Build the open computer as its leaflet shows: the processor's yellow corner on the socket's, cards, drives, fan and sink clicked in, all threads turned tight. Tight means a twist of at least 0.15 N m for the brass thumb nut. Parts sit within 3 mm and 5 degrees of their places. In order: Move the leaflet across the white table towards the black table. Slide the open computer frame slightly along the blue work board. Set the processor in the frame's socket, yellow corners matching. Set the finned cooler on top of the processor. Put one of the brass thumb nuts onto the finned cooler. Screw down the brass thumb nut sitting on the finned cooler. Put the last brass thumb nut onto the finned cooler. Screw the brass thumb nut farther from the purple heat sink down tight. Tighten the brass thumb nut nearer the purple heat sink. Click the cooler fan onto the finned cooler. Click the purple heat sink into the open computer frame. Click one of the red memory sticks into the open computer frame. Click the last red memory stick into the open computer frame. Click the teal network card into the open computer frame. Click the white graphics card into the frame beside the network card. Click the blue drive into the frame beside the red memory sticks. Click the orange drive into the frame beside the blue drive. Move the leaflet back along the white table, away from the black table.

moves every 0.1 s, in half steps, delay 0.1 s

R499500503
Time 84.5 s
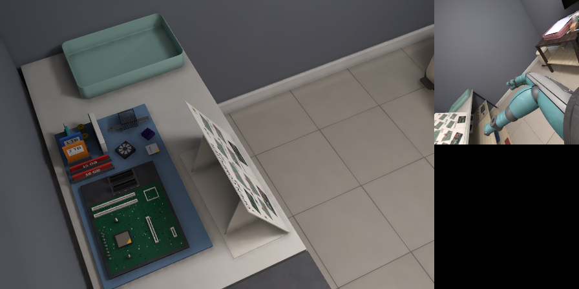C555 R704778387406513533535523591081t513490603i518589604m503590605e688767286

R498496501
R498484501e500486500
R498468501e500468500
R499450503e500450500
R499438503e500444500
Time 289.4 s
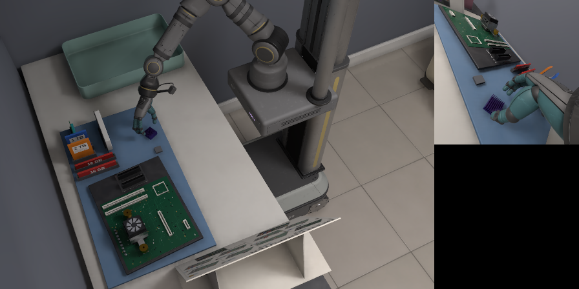C555 R436834505513598489436500424047t513510605i520569605m506569605e496743570

R501536496
R501542496
R501536498
R501520498
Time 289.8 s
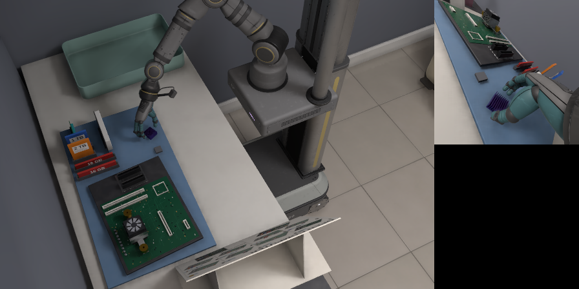C555 R436839505513598489435500424047t513510605i520569605m506569605e494745570

R500510500
hold
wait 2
Rt500505500i500495500m500495500
hold
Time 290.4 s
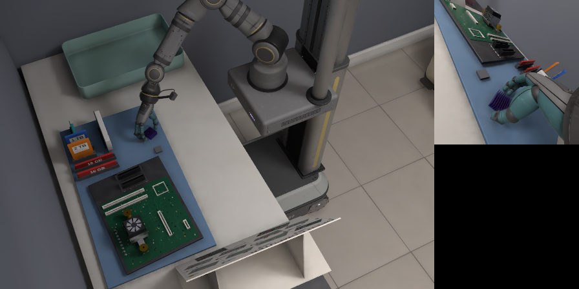C555 R436841505513598489436500424047t513510605i520569605m506569605e493747570

Rt500505500i500495500m500495500
R500500500t500504500i500495500m500495500
Rt500504500i500495500m500495500
Rt500504500i500495500m500495500
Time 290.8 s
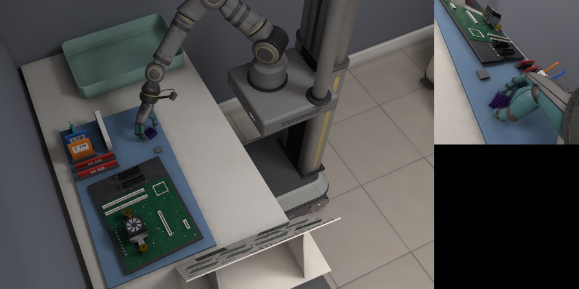C555 R436840505513598489436500424036t513515605i520563605m506563605e493747570

Rt500501500i500495500m500495500
Rt500502500i500499500m500499500
Rt500507499i499499500m500498499
Rt501512498i499497499m499496498
R500488494500502500500
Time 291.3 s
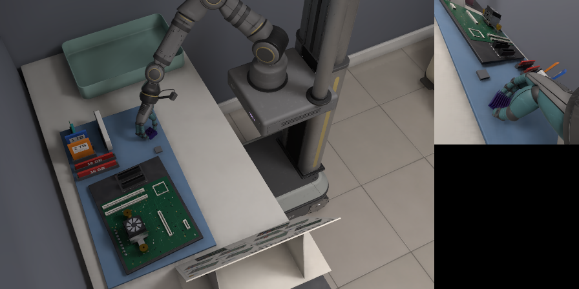C555 R436841505513598489436500424031t513516605i520560606m506560606e493747570

R504468484500504500500t501511498i500494499m500494498
R510454455500510500500
R518454415500516500500t500511498
R525464377500524500500
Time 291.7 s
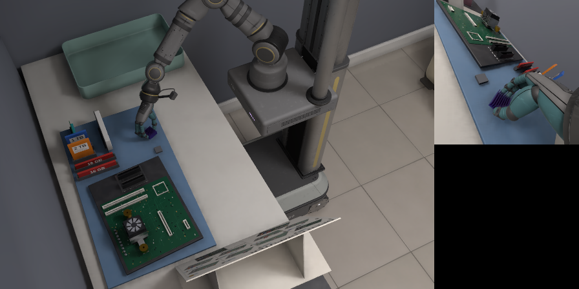C555 R437837502513599489434500425030t513517605i520560605m506559605e495744568

R529476355500528500500
R532482348500530500500
R533484346500530500500
R534486348500530500500
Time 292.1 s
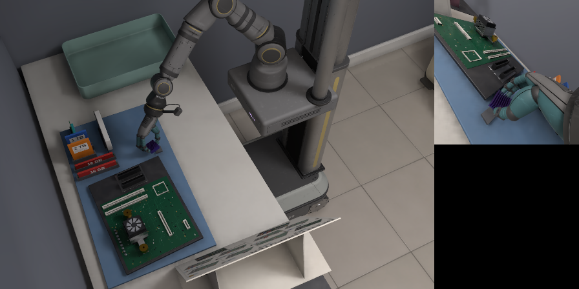C555 R441833482512598487424501435030t513517605i520559605m506559605e499739548

R534488353499528502500
R531494369499526502500
R526502388499520502500
R519512418499516502500
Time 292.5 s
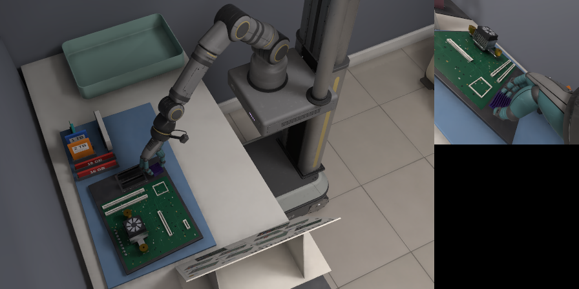C555 R447831456510598485414501449030t513517605i520559605m506559605e512742520

R512520449
R506520477
R503514492
hold
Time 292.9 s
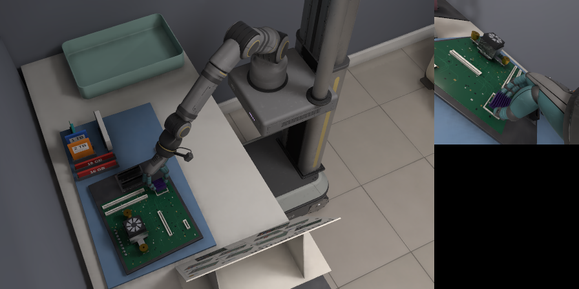C555 R449833447508598485411500454030t513517605i520559605m506559605e515745514

hold
R499500502
hold
Rt502511498
hold
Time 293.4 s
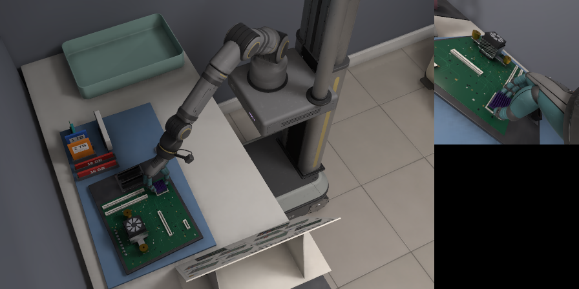C555 R449834447508598484411500454030t513517605i520559605m506559605e515746513

hold
hold
R499504502500502500500
R497508501502502501500
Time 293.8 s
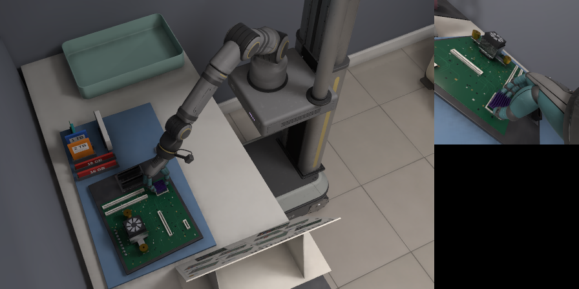C555 R449834447508598484411500454030t513517605i520559605m506559605e515746514

R499512502
R497512501
R499508502
hold
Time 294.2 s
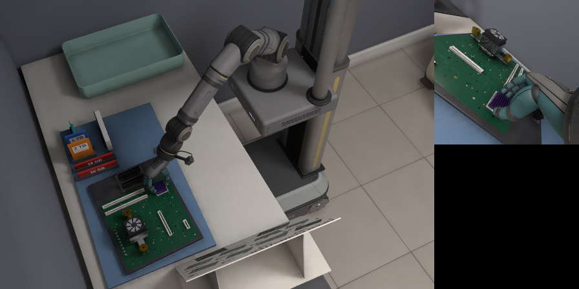C555 R449836447507599485411500455030t513517605i520559605m506559605e515747512

hold
Rt500508498i499496499m499496499
Rt500503500i500499500m500499500
Rt500499500i500501500m500501500
Rt500499500i500502500
Rt500498500i500502500m500502500
Rt500498500i500502500m500503500
Rt500495500i500506500m500506500
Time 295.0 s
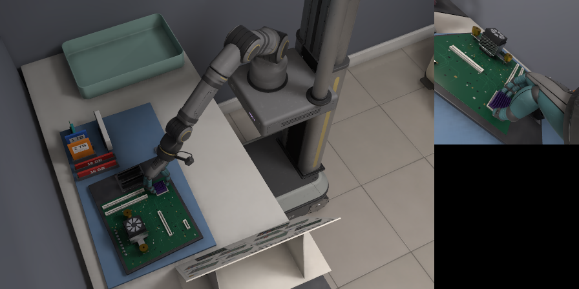C555 R449837447508599485411500455034t513515605i520561605m506561605e515747512

Rt500497500
hold
Ri500501500
hold
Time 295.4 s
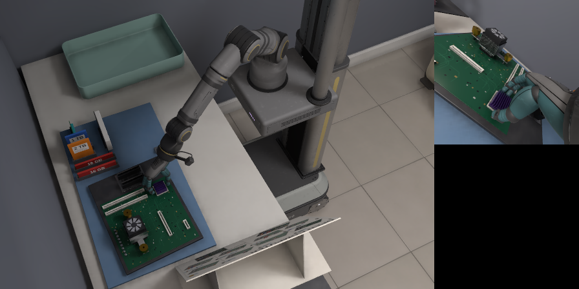C555 R449837447508599485411500455043t513511605i520567605m506567605e515747512

Rt500501500
R499496502
R497478501
R496460499502500505500
R482460491509502516500
R472474483516502527500
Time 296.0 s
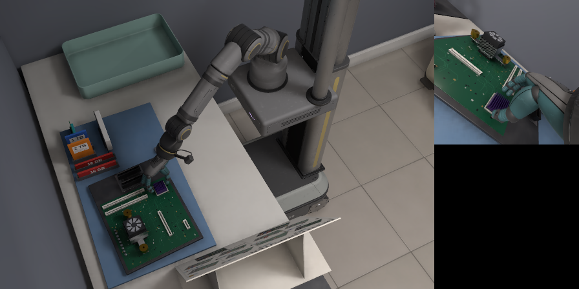C555 R448833447506599486411499455042t513512605i520567605m506567605e516746513

R470496483518502528500
R478510485513502522500
R486520493508500513500
R492526497
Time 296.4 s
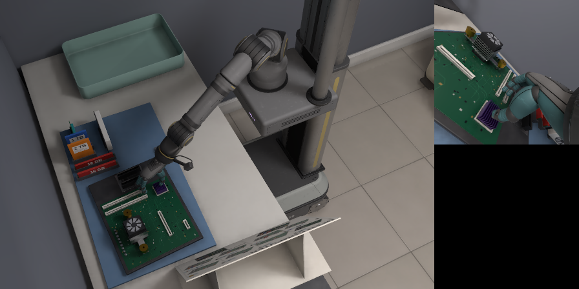C555 R444832444493600494411491456042t513512605i520567605m506567605e522750506

R497532501
R499538502
R499540502
hold
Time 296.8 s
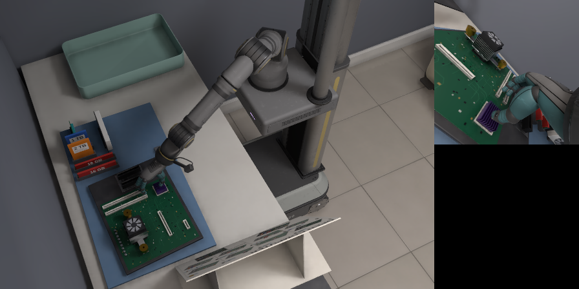C555 R443833444491599495411490455043t512511604i520567605m506567605e522752504

Rt500502500
R497534503
R497520503t501503501
R497506503
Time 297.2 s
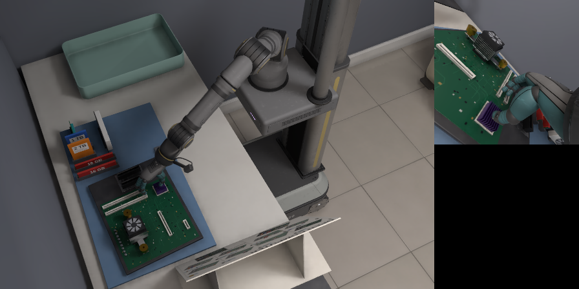C555 R444833444493600495411491455043t512511603i520567605m506567605e521752505

R497504503
Rt501504501
hold
hold
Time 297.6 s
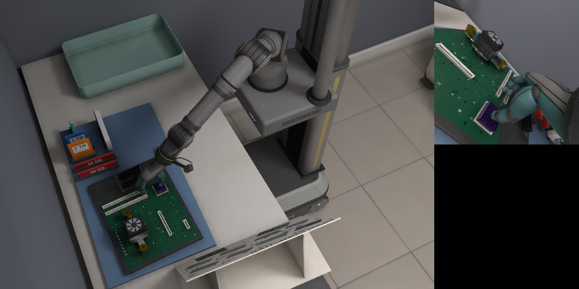C555 R443833444492600495411491455043t513511605i520567605m506567605e522752505

hold
R508500507495500492500t500505500
R518494515488500481500
R525502520482500474500
R527510520482498474500t500500499
